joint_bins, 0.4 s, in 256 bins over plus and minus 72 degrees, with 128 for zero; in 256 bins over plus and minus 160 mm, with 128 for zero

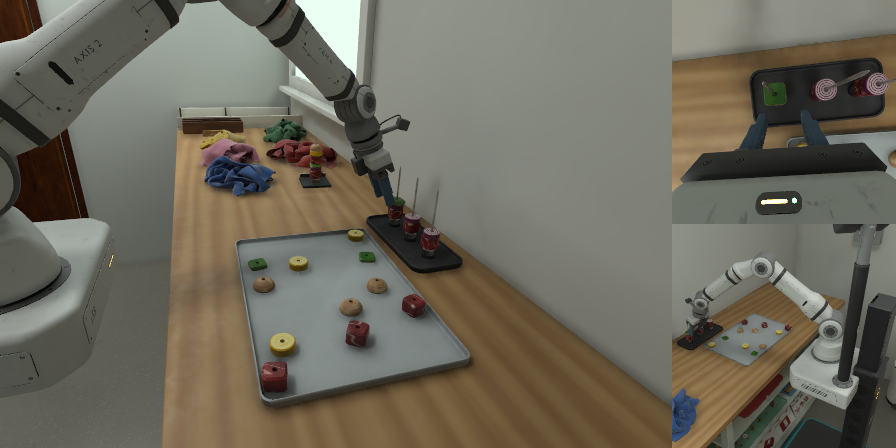R joints -19 46 84 -16 30 -147, 734 197 92, 38 -2 -92, -2 -100 1, 48. Torso joints 543. Base. Camera 334 -575 412, 31 85 -42, 94 -33 4

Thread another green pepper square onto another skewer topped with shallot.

133 119 151 104 123 176 121 128 128 128 128
